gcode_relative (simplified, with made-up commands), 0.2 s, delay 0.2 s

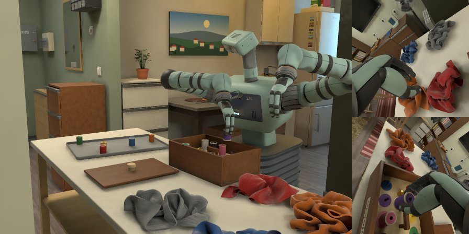R 447 151 154, -1 -1 -100, 67 74 -1, 21, tips 13 21 104, 18 54 105, 3 56 105. L 520 388 261, 0 0 -100, -96 -28 0, 21, tips 12 -23 104, 18 -56 105, 3 -56 105. Base. Camera 1515 948 442, -69 -70 -17, -71 70 0

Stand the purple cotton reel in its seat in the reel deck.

T1 G91 G1 X0.1 Y1.8 Z-8.7 A0.0 B0.0 C0.0 S6.2
T2 G91 G1 X0.0 Y0.0 Z0.0 A0.0 B0.0 C0.0 S21.0
